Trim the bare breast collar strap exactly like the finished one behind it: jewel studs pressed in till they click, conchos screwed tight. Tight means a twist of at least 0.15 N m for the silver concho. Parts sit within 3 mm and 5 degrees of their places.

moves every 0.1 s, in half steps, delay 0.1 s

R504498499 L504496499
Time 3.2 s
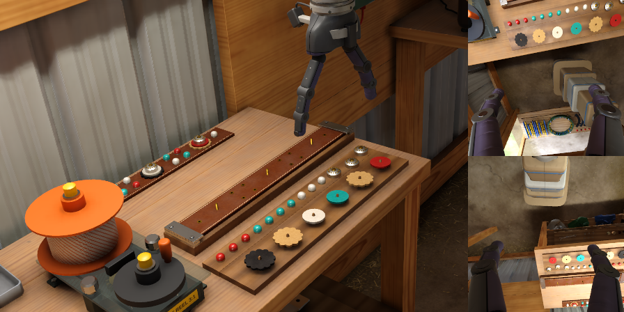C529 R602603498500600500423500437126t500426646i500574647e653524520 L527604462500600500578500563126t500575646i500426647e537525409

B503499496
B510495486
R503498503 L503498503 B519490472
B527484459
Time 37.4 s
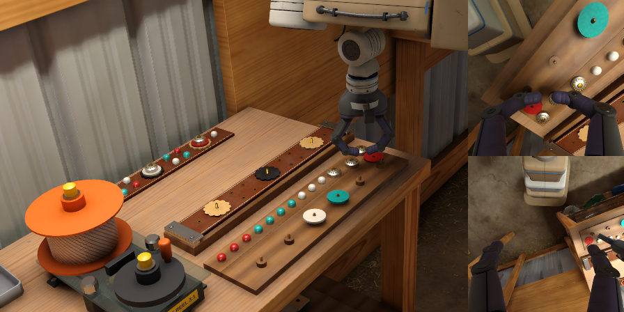C529 R617603542500600500408500462126t500426646i500574647e672524548 L548665533500600500400500498030t500525631i500478631e520572495

L532494547501524501500t500509501i500489501
L536502554501526501500
L535510550500522500500
L523508531500512500500
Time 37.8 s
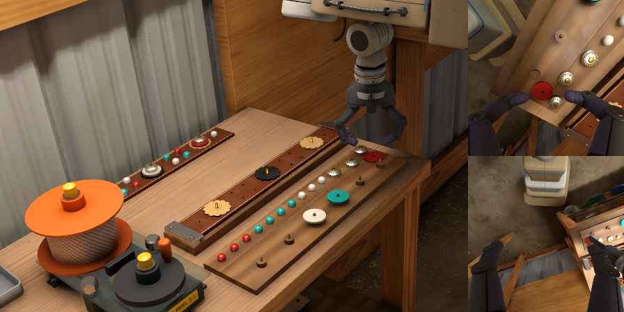C529 R617603542500600500408500462126t500426646i500574647e672524548 L555666543500600500401500515050t500534631i500467632e527572505

L509502510
hold
hold
L503520497
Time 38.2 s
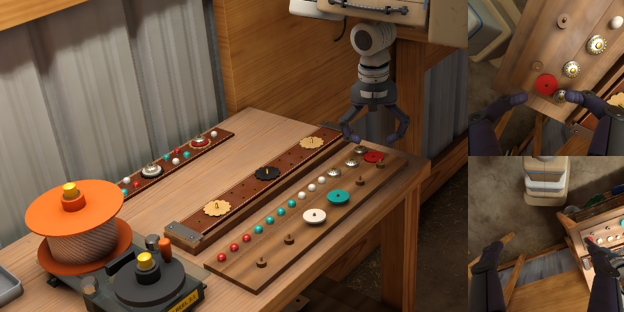C529 R617603542500600500408500462126t500426646i500574647e672524548 L555667545500600500401500516050t500534631i500467632e528573506

L503542497
L503544497
L501532499t500494499i500505499
L501520499
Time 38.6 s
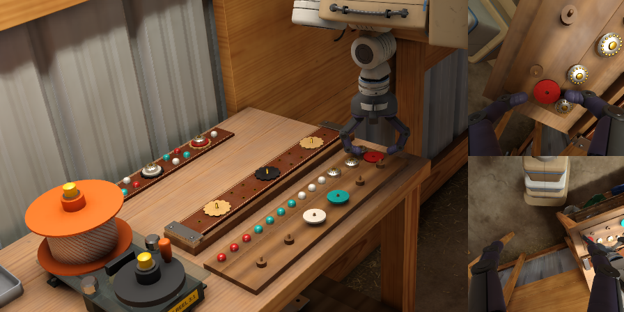C529 R617603542500600500408500462126t500426646i500574647e672524548 L555675545500600500401500516048t500533631i500468632e529578507

L503512497t500496499
L504504499t500494499i500506499
Lt500493500
hold
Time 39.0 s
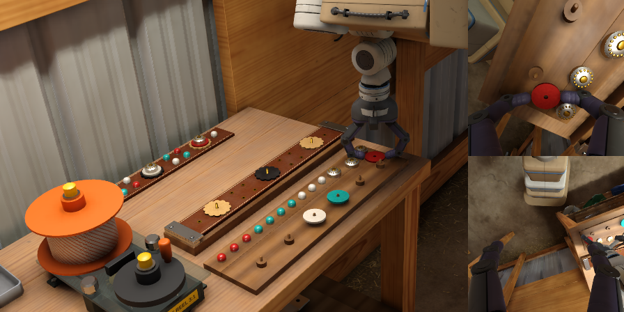C529 R617603542500600500408500462126t500426646i500574647e672524548 L556676545500600500401500516037t500526630i500472630e530579507

Lt500501500i500501500
Lt500500499i500504499
Lt500499499i500506499
hold
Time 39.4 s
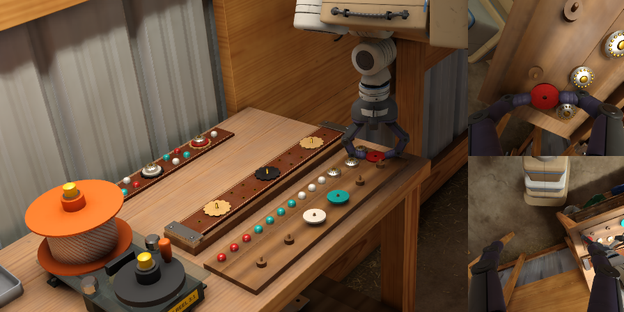C529 R617603542500600500408500462126t500426646i500574647e672524548 L556677545500600500401500516036t500526629i500473630e530579507

Li500505499
hold
L501492499
L500482497
L496464496t500498499
L489450491t500497499i500504499
L472452482500496500500
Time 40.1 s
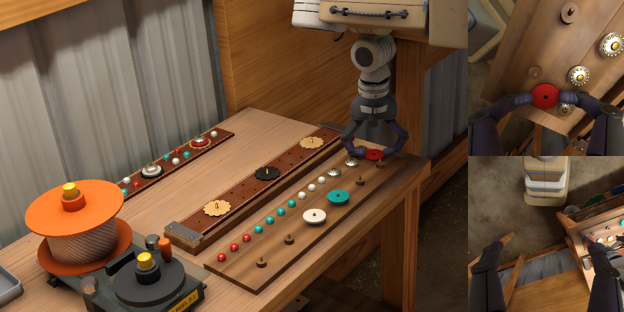C529 R617603542500600500408500462126t500426646i500574647e672524548 L555672544500600500401500516034t500525630i500474630e528575505

L452464474500494500500e468474465
L428480463500494500500t500497499e460478450
L413490455500494500500
L409496451499494501500
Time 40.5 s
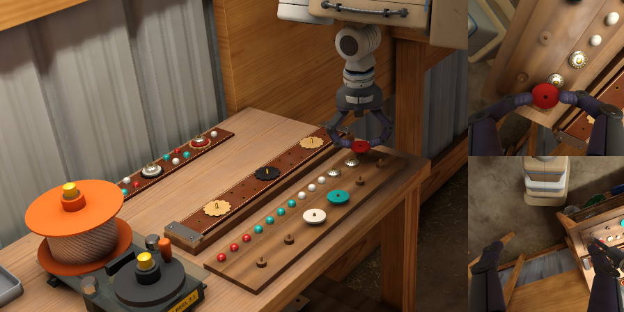C529 R617603542500600500408500462126t500426646i500574647e672523548 L543666539500600501401500513034t500525630i500474630e520571495

L405498449499492501500
L407496452500492500500
L406496451500494500500
L406496451499494501500
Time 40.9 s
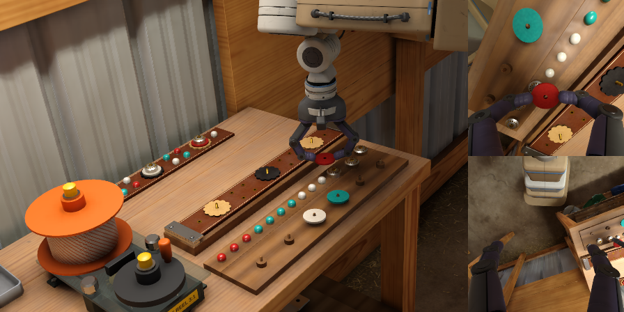C529 R617603542500600500408500462126t500426646i500574647e673523548 L523666529501600500400501508034t500525630i500474630e513571481

R504498499 L407498452499494501500
L406496451500494503500
L407496452501494501500
L407496452501492501500
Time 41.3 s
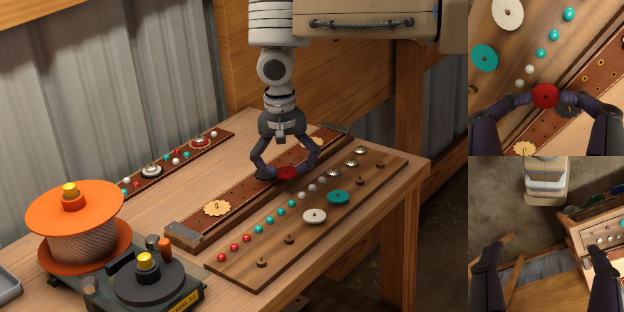C529 R617603542500600500408500462126t500426646i500574647e673523548 L503666519500600500400500504034t500525630i500474630e510571471

L406496451499492501500e498498489
L406496451499494501500e499498501
L409496453500494503500
L424500461500494503500
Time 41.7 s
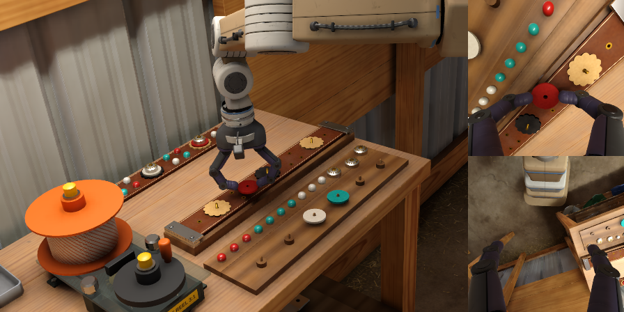C529 R617603542500600500408500462126t500426646i500574647e673524548 L484666510501600500400501499034t500525630i500474630e509571469

L446506471500496503500
L472504485
hold
hold
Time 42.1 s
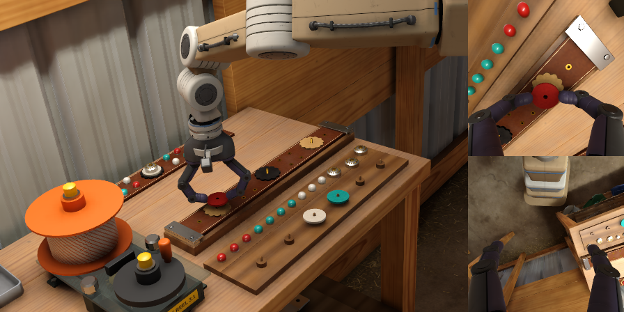C529 R617603542500600500408500462126t500426646i500574647e673524548 L473668505500600500400500496034t500525630i500474630e510573471

hold
hold
hold
L506498497500498500500
hold
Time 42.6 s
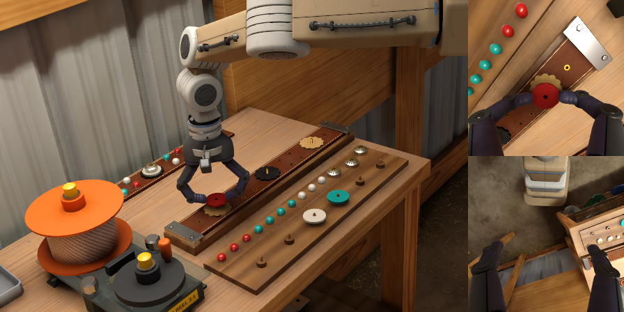C529 R617603542500600500408500462126t500426646i500574647e673524548 L473668505500600500400500496034t500525630i500474630e510573471

hold
L506496497
hold
hold
L502504496
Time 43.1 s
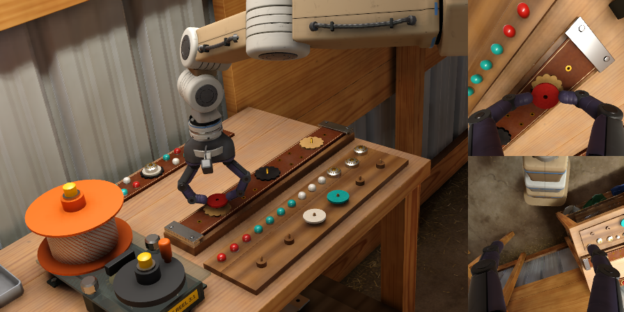C529 R617603542500600500408500462126t500426646i500574647e673524548 L474668505500600500400500496034t500525630i500474630e510573470

L500512494
L502514493
L503514494
L503512497
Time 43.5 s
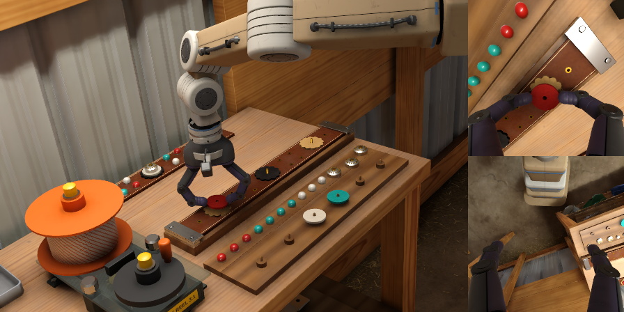C529 R617603542500600500408500462126t500426646i500574647e673524548 L473670504500600500400500496034t500525629i500474630e510575471

L503506500i500504499
Lt500498500i500503500
Li500503500
Lt500498500
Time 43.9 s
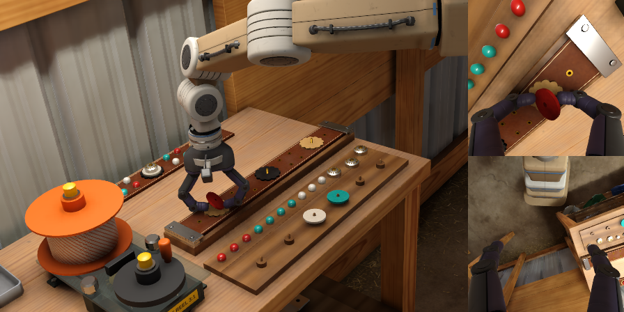C529 R617603542500600500408500462126t500426646i500574647e673524548 L473672504500600500400500496026t500521628i500479629e510576471

Lt500498500i500503500
Lt500498500
Lt500498500i500503500
Lt500498500
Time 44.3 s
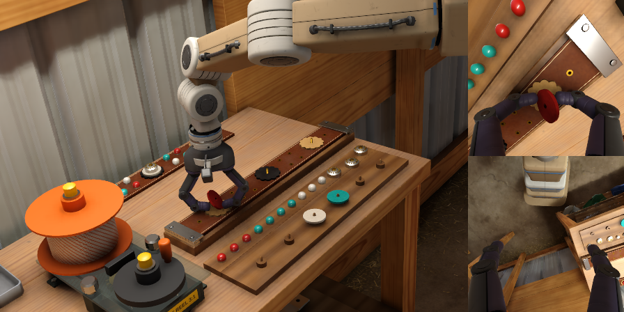C529 R617603542500600500408500462126t500426646i500574647e673524548 L473672504500600500400500496020t500519628i500482629e510576471

Lt500498500i500502500
L504492499t500498500i500502500
L506476500t500498500i500502500
L507466502t500498500i500502500
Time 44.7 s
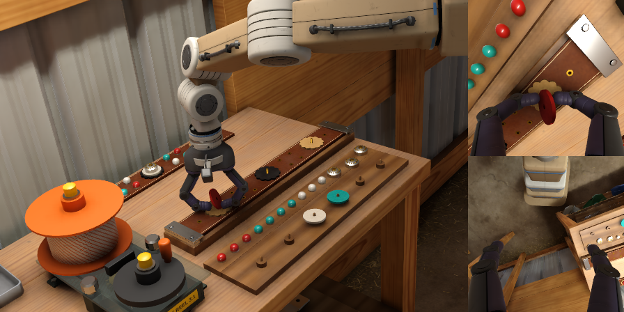C529 R617603542500600500408500462126t500426646i500574647e673524548 L473672504500600500400500496016t500517628i500484629e510575471

L507474502t500498500i500502500
Lt500497502i500503502
Lt500497502
Lt500497501i500503501
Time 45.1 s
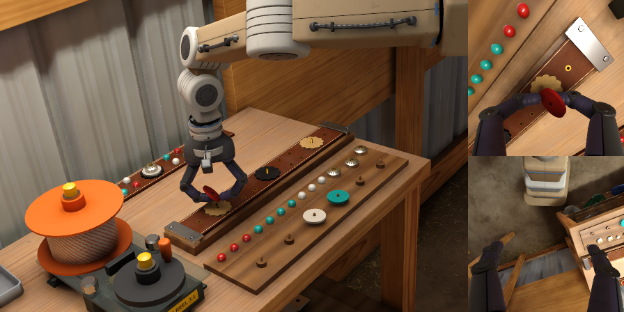C529 R617603542500600500408500462126t500426646i500574647e673524548 L474668505500600500400500496011t500514629i500487630e510573470

L506496497t500496500i500505500
L510496502t500496500i500505500
L517496509t500496500i500505500
L526496517t500496500i500502500
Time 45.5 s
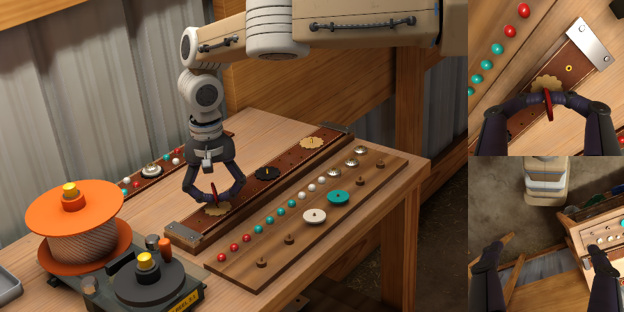C529 R617603542500600500408500462126t500426646i500574647e673524548 L474668505500600500400500495002t500510630i500491631e510573470

L534496523t500500499i500502498
L540498529t500499497i500505496
L541500533
L542504534t500497499i500505498
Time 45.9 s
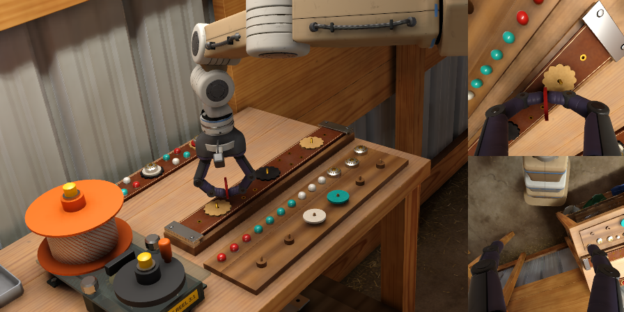C529 R617603542500600500408500462126t500426646i500574647e673524548 L481668510500600500400500496001t500509629i500492630e510573471

L538506533
L533508527
L526510520
L518510511
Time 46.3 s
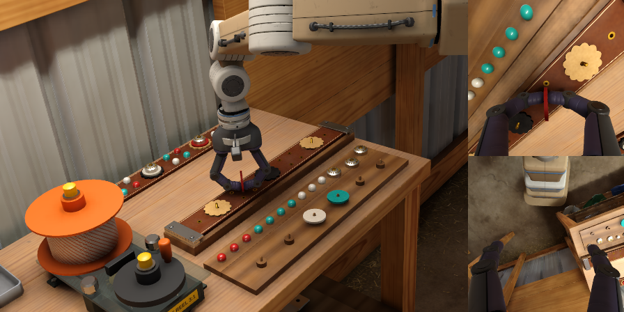C529 R617603542500600500408500462126t500426646i500574647e673524548 L488670517500600500400500496000t500509630i500492630e511574475

L511508506
L507506502
L503504500t500498499i500503499
Lt500499500i500501500
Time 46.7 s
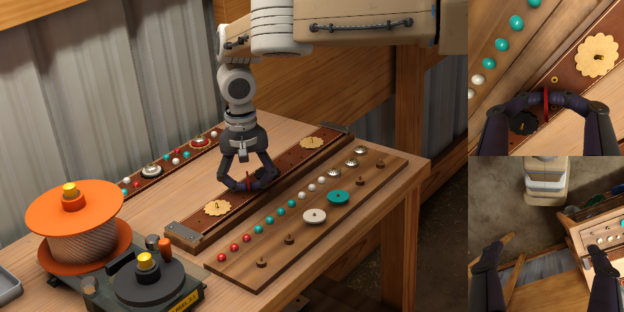C529 R617603542500600500408500462126t500426646i500574647e673524548 L489673518500600500400500496000t500509630i500492630e511575476

Lt500502500i500498500
L504498499t500504500i500496500
Lt500507500i500492500
Lt500509501i500490501
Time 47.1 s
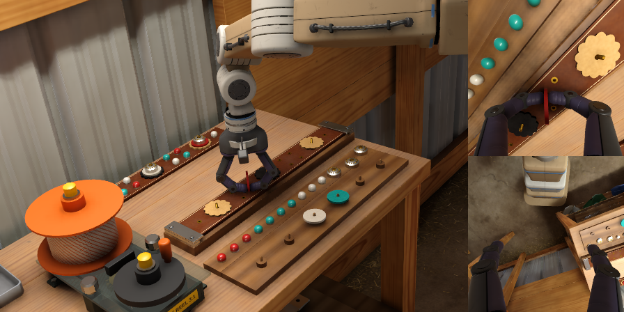C529 R617603542500600500408500462126t500426646i500574647e673524548 L489673518500600500400500496006t500512629i500489630e511575476

Lt500509501i500490501
Lt500507501
L503498497i500495501
hold
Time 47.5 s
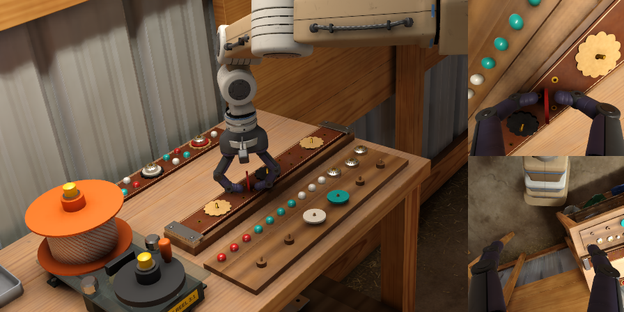C529 R617603542500600500408500462126t500426646i500574647e673524548 L489673518500600500400500496023t500521630i500481630e511575476

Lt500504500i500495501
hold
Lt500506500i500493501
Li500495501
Lt500506500i500493501
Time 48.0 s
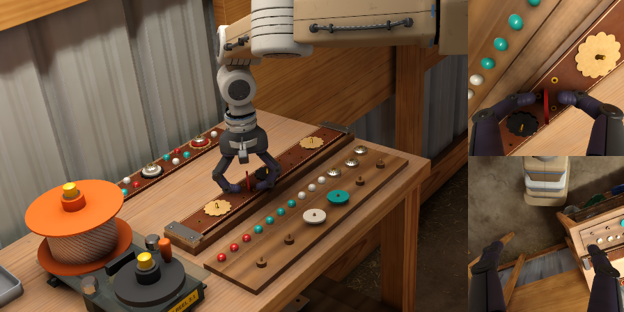C529 R617603542500600500408500462126t500426646i500574647e673524548 L489673518500600500400500496032t500525629i500477630e511575476

Lt500504501
L503496497t500506500i500492501
Lt500504501
Lt500506500i500492501
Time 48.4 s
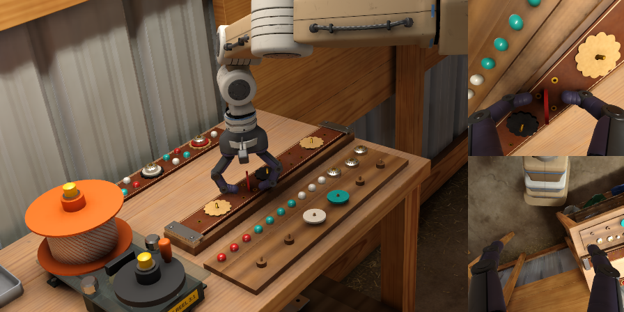C529 R617603542500600500408500462126t500426646i500574647e673524548 L489673518500600500400500496043t500531630i500471630e511575476

L504496499t500502500i500493501
Lt500500501i500495501
Lt500497500
Lt500496500i500499501
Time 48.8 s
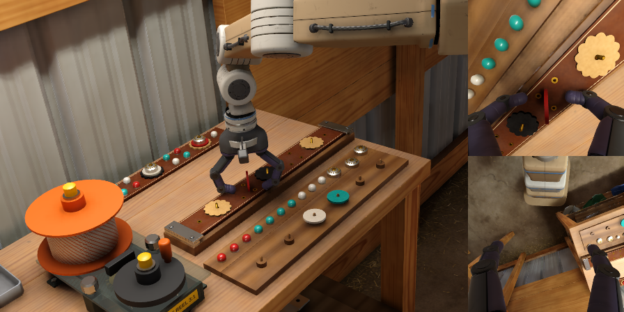C529 R617603542500600500408500462126t500426646i500574647e673524548 L489673518500600500400500496051t500534630i500466630e511575476

Li500500501
Li500501501
Li500502501
Lt500502500i500500501
L501496499
hold
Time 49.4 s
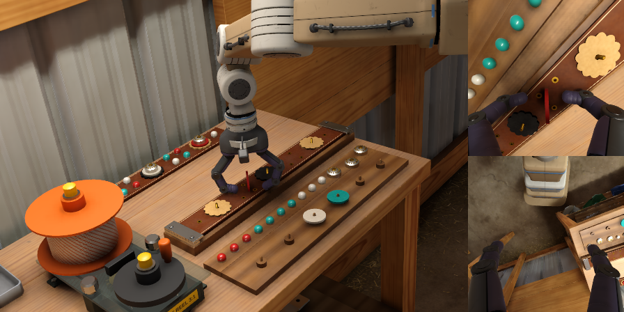C529 R617603542500600500408500462126t500426646i500574647e673524548 L489672518500600500400500496048t500531630i500467631e511575476

Li500500501
Lt500502502i500499503
hold
Li500499503
hold
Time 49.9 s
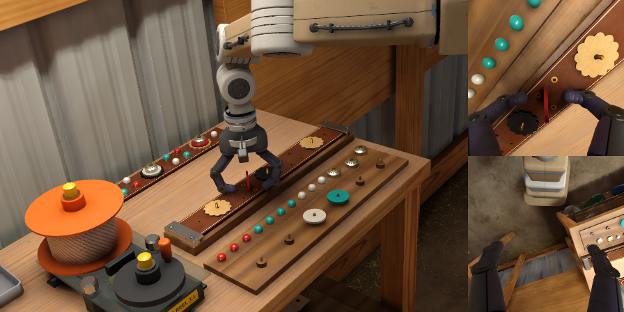C529 R617603542500600500408500462126t500426646i500574647e673524548 L489672518500600500400500496051t500534632i500467632e511575476

hold
L501490501
L500482503i500498502
L497476503i500499501
L494474500i500501499
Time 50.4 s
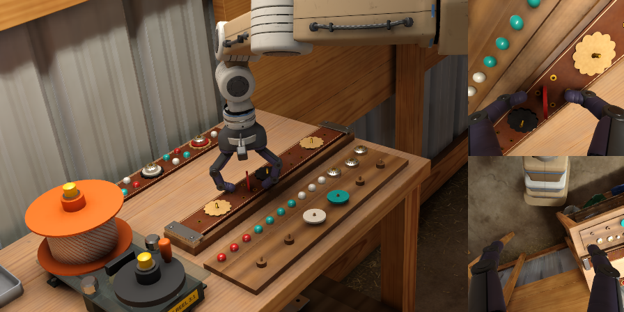C529 R617603542500600500408500462126t500426646i500574647e673524548 L488670519500600500400500496052t500534632i500465634e511574476

L487478498
L486484497
L487488498
L490492498
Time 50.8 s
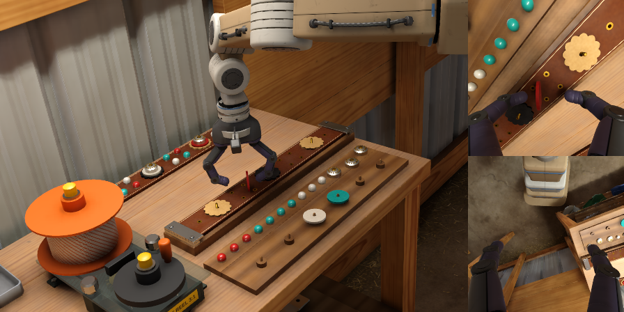C529 R617603542500600500408500462126t500426646i500574647e673524548 L485667519500600500400500496051t500534632i500466633e511573477

L492494497
L494496497
L497496497
L497498497
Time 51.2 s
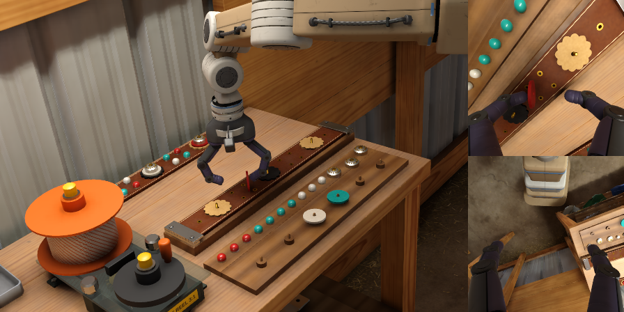C529 R617603542500600500408500462126t500426646i500574647e673524548 L483666519500600500400500496051t500534632i500466633e512573478

L497496497
L497496497
L499496499
hold
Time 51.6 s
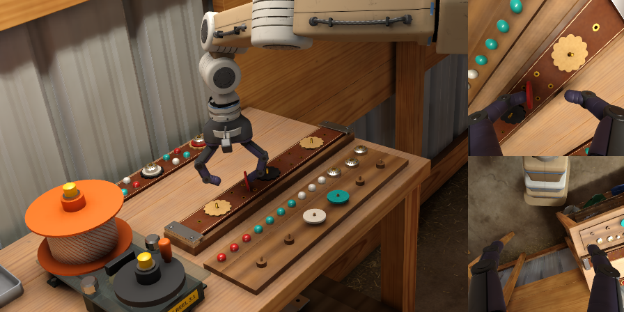C529 R617603542500600500408500462126t500426646i500574647e673524548 L482666519500600500400500496051t500534632i500466633e512573479

hold
hold
hold
hold
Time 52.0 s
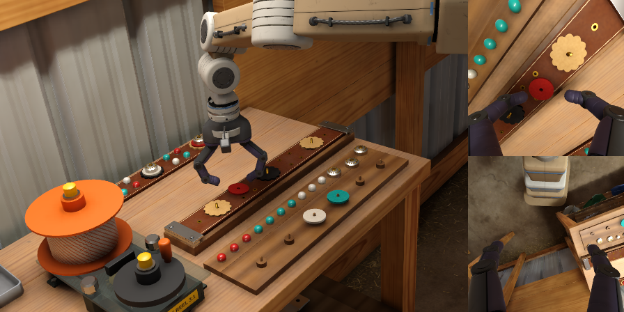C529 R617603542500600500408500462126t500426646i500574647e673524548 L482667519500600500400500496051t500534632i500466633e512573479

L514504501500484500500
L521514502500470500500i500501499
L518520499500462500500
L510520499500464500500
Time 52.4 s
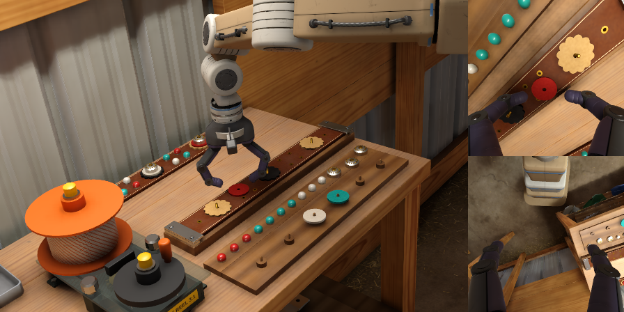C529 R617603542500600500408500462126t500426646i500574647e673524548 L484669519500600500402500482050t500534632i500467633e512575479

L504516499500476500500
L503512497t500495498i500504498
L503506497
L503504497i500504499
